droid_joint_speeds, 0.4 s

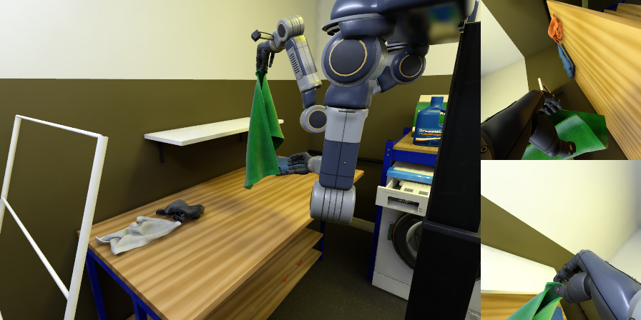R joints -40 62 9 98 -64 -93 15, 558 -113 1423, 49 -28 -82, 72 -40 57, 1, tips 11 36 125, 21 51 126, 4 52 128, -13 47 121, -28 49 109. L joints 5 4 -74 84 -72 -42 3, 420 -119 1019, 94 20 -29, -21 98 0, 69, tips 15 -4 125, 21 -88 126, 4 -88 125, -13 -89 122, -28 -90 109. Torso joints 781. Base. Camera -102 754 1354, 64 -71 -28, -75 -66 -3

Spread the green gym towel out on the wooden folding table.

[0.00, 0.00, 0.00, 0.01, 0.00, -0.01, 0.00, 1.00, 0.000, 0.000, 0.000, 0.000, 0.000, 0.000, 0.000, 0.000, 0.000, 0.000, 0.000, 0.000, 0.000, 0.000, 0.000, -0.39, 0.46, 0.08, -0.35, 0.21, -0.26, 0.34, 0.44, 0.001, -0.021, 0.000, 0.000, 0.008, 0.000, 0.000, 0.006, 0.000, 0.000, 0.000, 0.000, 0.000, 0.000, 0.000, 0.000, 0.000, 0.000, 0.000]
